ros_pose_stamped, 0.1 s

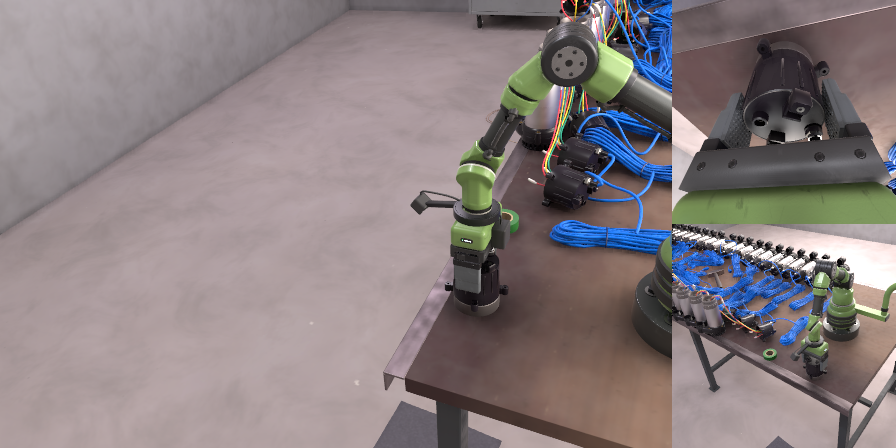R 320 61 70, 0 0 -100, 0 -100 0, 73. Camera 85 830 702, 45 -71 -55, -88 -47 -12
pose: {position: {x: 0.3197, y: 0.0607, z: 0.0699}, orientation: {x: 1.000, y: -0.001, z: 0.000, w: 0.000}}
gripper: {position: 0.0727}

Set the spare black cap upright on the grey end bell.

pose: {position: {x: 0.3197, y: 0.0607, z: 0.0689}, orientation: {x: 1.000, y: 0.000, z: 0.000, w: 0.000}}
gripper: {position: 0.0937}
